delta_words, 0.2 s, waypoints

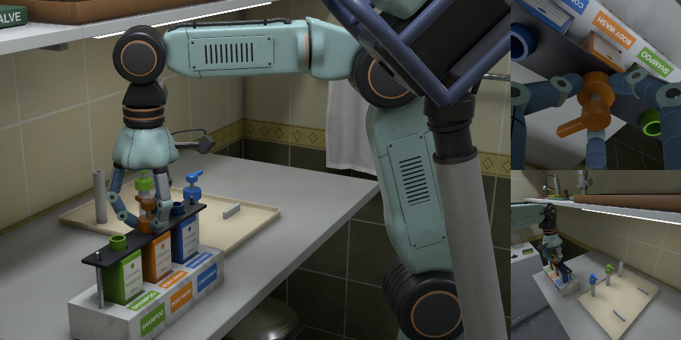R -161 425 1018, -1 100 0, -38 0 -92, 25, tips 0 -21 145, 18 10 145, -18 11 145. Base. Camera 1428, 0 32 95, 100 0 0

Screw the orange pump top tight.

R down 4 cw 28 close 15t500526485i468481476m531482477 B500500500
